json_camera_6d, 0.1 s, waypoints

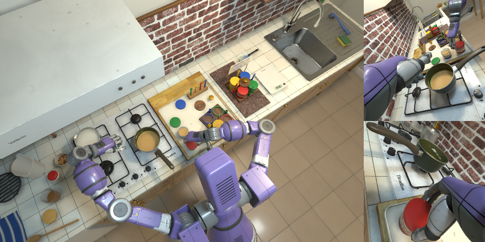R 64 137 1378, -2 40 92, -97 -24 8, 66, tips 15 7 124, 24 88 125, 6 87 125, -10 43 56. L -351 152 1142, 8 35 93, -66 72 -22, 0, tips 65 -95 80, 23 -80 105, 5 -84 111, -13 -79 106. Base. Camera 1411, 1 -40 -92
{"right": {"position": [0.064, 0.137, 1.378], "rotation": [-0.250, 0.887, -0.387, -0.968, -0.237, 0.082], "gripper": 0.066, "thumb": [0.015, 0.007, 0.124], "index": [0.024, 0.088, 0.125], "middle": [0.006, 0.087, 0.125], "ring": [-0.010, 0.043, 0.056]}, "left": {"position": [-0.351, 0.152, 1.142], "rotation": [0.749, 0.598, -0.284, -0.658, 0.722, -0.215], "gripper": 0.000, "thumb": [0.065, -0.095, 0.080], "index": [0.023, -0.080, 0.105], "middle": [0.005, -0.084, 0.111], "ring": [-0.013, -0.079, 0.106]}, "base": [0.000, 0.000, 0.000]}

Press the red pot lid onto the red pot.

{"right": {"position": [0.065, 0.137, 1.378], "rotation": [-0.250, 0.888, -0.387, -0.968, -0.233, 0.090], "gripper": 0.052, "thumb": [0.019, 0.056, 0.111], "index": [0.022, 0.062, 0.122], "middle": [0.006, 0.065, 0.120], "ring": [-0.010, 0.043, 0.056]}, "left": {"position": [-0.351, 0.152, 1.142], "rotation": [0.751, 0.595, -0.287, -0.656, 0.724, -0.214], "gripper": 0.000, "thumb": [0.065, -0.095, 0.080], "index": [0.023, -0.081, 0.105], "middle": [0.005, -0.085, 0.111], "ring": [-0.014, -0.078, 0.106]}, "base": [0.000, 0.000, 0.000]}
